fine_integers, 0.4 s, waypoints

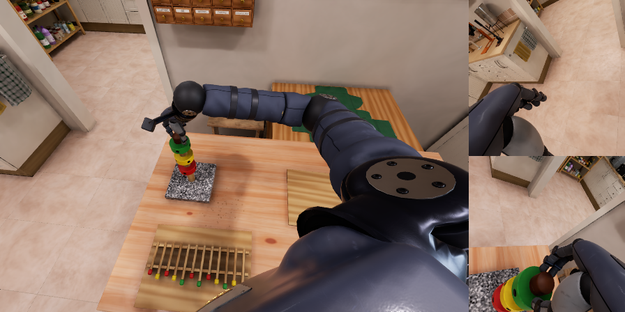R 567 -152 291, -1 -1 -100, 99 13 -1, 37, tips 15 20 124, 24 72 125, 6 73 125, -10 41 63, -21 39 56. L 496 383 507, 0 0 -100, -100 0 0, 96, tips 15 12 123, 21 -106 124, 4 -106 125, -13 -107 122, -28 -104 102. Base. Head -35 53. Camera 110 -44 770, 49 -35 -80, -58 -81 0
56709,-15174,29075,-20707,-23584,170,3723,1467,2015,12418,2419,7212,12515,609,7263,12518,-1012,4076,6305,-2140,3931,5617,49630,38278,50727,-22211,22218,-4,9600,1508,1204,12307,2108,-10568,12423,400,-10621,12530,-1251,-10690,12154,-2810,-10438,10221,0,0,0,-6190,9288

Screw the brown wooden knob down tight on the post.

56829,-15069,29165,-10538,-29546,66,3689,1447,2029,12418,2323,7310,12515,606,7214,12498,-1012,4076,6494,-2149,3956,5938,49652,38365,50675,-22216,22216,-1,9600,1508,1204,12307,2108,-10568,12423,400,-10621,12530,-1251,-10690,12154,-2811,-10438,10221,-1,-1,2,-6166,9291
